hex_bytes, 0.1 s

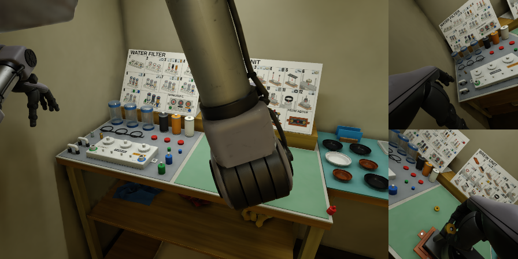R 133 414 687, 0 100 0, 16 0 99, 18, tips 13 30 124, 22 63 125, 5 61 124, -11 40 63, -27 37 57. L -479 333 724, 0 100 0, -3 0 -100, 96, tips 15 12 123, 26 -105 124, 5 -106 125, -16 -106 122, -40 -102 103. Base. Camera 569, 0 47 88, 100 -1 0

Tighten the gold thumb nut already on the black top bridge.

8058028017FF800888F918008008008008008008008008008007FF7F3800800800800800800800800800000800800800800800800800800800800800800800800800800800800
